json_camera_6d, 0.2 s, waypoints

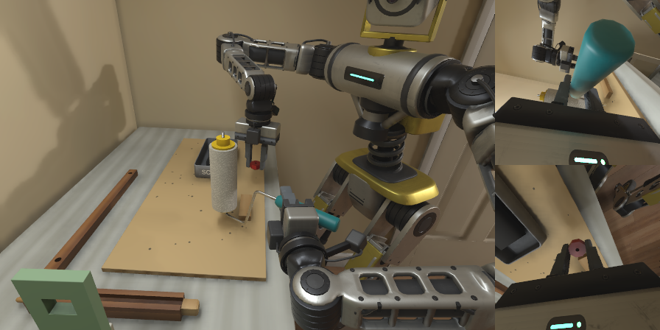R 23 -4 754, -4 88 48, 94 19 -27, 29. L 73 66 521, -6 -49 87, -3 87 49, 25. Base. Camera 448, 4 -88 -48
{"right": {"position": [0.023, -0.004, 0.754], "rotation": [0.330, -0.443, 0.834, 0.943, 0.188, -0.274], "gripper": 0.029}, "left": {"position": [0.073, 0.066, 0.521], "rotation": [0.998, -0.005, 0.066, -0.028, 0.873, 0.488], "gripper": 0.025}, "base": [0.000, 0.000, 0.000]}

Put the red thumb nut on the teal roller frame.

{"right": {"position": [0.025, -0.047, 0.731], "rotation": [0.331, -0.441, 0.834, 0.943, 0.190, -0.273], "gripper": 0.000}, "left": {"position": [0.073, 0.065, 0.521], "rotation": [0.998, -0.001, 0.066, -0.032, 0.870, 0.491], "gripper": 0.000}, "base": [0.000, 0.000, 0.000]}
